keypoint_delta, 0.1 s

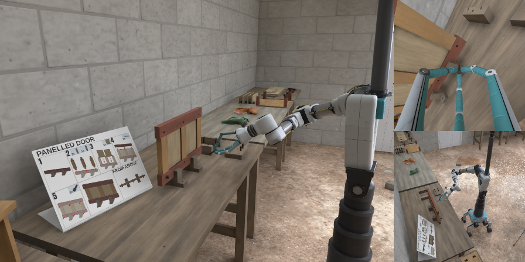R 97 510 1409, -75 56 34, 52 83 -23, 7, tips 0 -11 198, 8 5 199, -8 5 199. Base. Camera 1439, 0 28 96, 100 0 0

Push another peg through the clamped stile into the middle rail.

R482532460473432508478475506t500522491i471483485m530481484 B500500500
